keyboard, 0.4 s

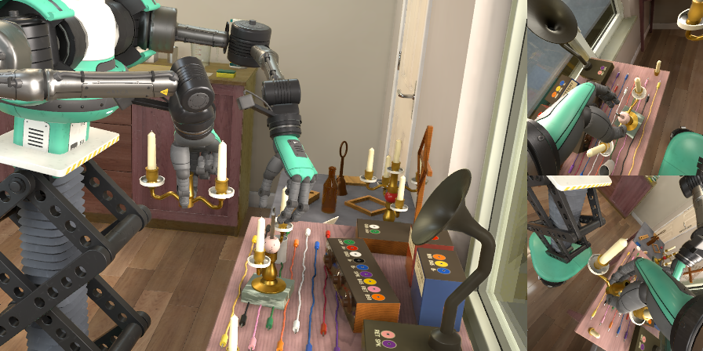R -105 387 1009, 1 100 -9, -1 9 100, 16, tips 15 31 124, 24 61 126, 6 62 126, -10 43 55, -22 42 51. L 47 453 1142, -30 95 -4, -65 -18 74, 45, tips 15 -17 124, 24 -76 125, 7 -77 125, -10 -40 66, -21 -39 60. Base. Camera 703, 2 32 95, 100 -6 0

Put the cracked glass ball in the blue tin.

R> x15 L> f52 s1
